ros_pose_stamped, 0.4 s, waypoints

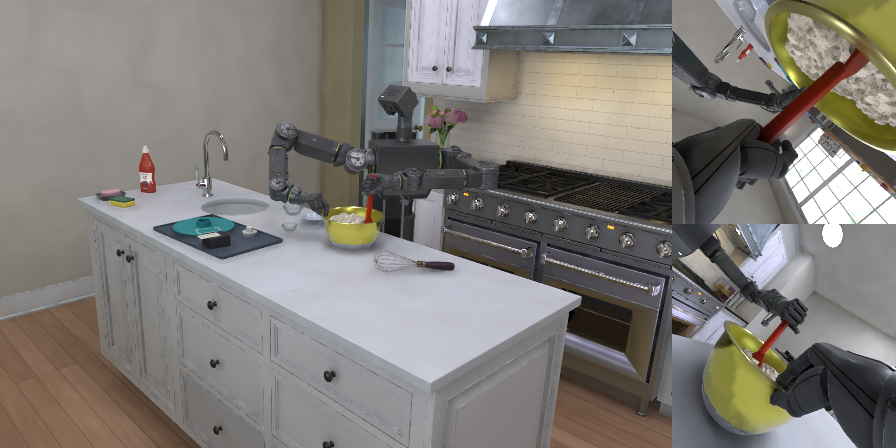R 374 -386 110, 30 53 -79, 39 69 61, 0, tips 13 30 104, 19 40 104, 5 43 104, -8 37 47, -18 35 42. L 453 -258 217, 70 -71 -2, 71 70 5, 0, tips 29 -55 86, 17 -35 53, 5 -33 54, -8 -32 49, -19 -31 46. Base. Camera 2445 -728 711, -94 17 -29, 18 98 2
right_pose: {position: {x: 0.3740, y: -0.3858, z: 0.1101}, orientation: {x: 0.238, y: 0.916, z: 0.313, w: 0.083}}
right_gripper: {position: 0.0000}
right_thumb: {thumb_x: 0.0131, thumb_y: 0.0303, thumb_z: 0.1044}
right_index: {index_x: 0.0186, index_y: 0.0397, index_z: 0.1043}
right_middle: {middle_x: 0.0052, middle_y: 0.0433, middle_z: 0.1043}
right_ring: {ring_x: -0.0082, ring_y: 0.0366, ring_z: 0.0468}
right_little: {little_x: -0.0181, little_y: 0.0347, little_z: 0.0423}
left_pose: {position: {x: 0.4527, y: -0.2576, z: 0.2174}, orientation: {x: 0.293, y: 0.652, z: -0.253, w: 0.651}}
left_gripper: {position: 0.0000}
left_thumb: {thumb_x: 0.0291, thumb_y: -0.0547, thumb_z: 0.0860}
left_index: {index_x: 0.0172, index_y: -0.0351, index_z: 0.0533}
left_middle: {middle_x: 0.0046, middle_y: -0.0335, middle_z: 0.0541}
left_ring: {ring_x: -0.0082, ring_y: -0.0317, ring_z: 0.0492}
left_little: {little_x: -0.0187, little_y: -0.0312, little_z: 0.0459}
base: {forward: 0.0000, left: 0.0000, turn_left: 0.000}

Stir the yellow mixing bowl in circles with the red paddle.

right_pose: {position: {x: 0.3740, y: -0.3859, z: 0.1107}, orientation: {x: 0.240, y: 0.915, z: 0.315, w: 0.083}}
right_thumb: {thumb_x: 0.0230, thumb_y: 0.0606, thumb_z: 0.0891}
right_index: {index_x: 0.0146, index_y: 0.0226, index_z: 0.0944}
right_middle: {middle_x: 0.0034, middle_y: 0.0281, middle_z: 0.0944}
right_ring: {ring_x: -0.0083, ring_y: 0.0367, ring_z: 0.0466}
right_little: {little_x: -0.0178, little_y: 0.0347, little_z: 0.0422}
left_pose: {position: {x: 0.4217, y: -0.3343, z: 0.2158}, orientation: {x: 0.298, y: 0.652, z: -0.255, w: 0.649}}
left_thumb: {thumb_x: 0.0289, thumb_y: -0.0552, thumb_z: 0.0857}
left_index: {index_x: 0.0170, index_y: -0.0356, index_z: 0.0520}
left_middle: {middle_x: 0.0046, middle_y: -0.0335, middle_z: 0.0537}
left_ring: {ring_x: -0.0083, ring_y: -0.0329, ring_z: 0.0482}
left_little: {little_x: -0.0193, little_y: -0.0360, little_z: 0.0408}
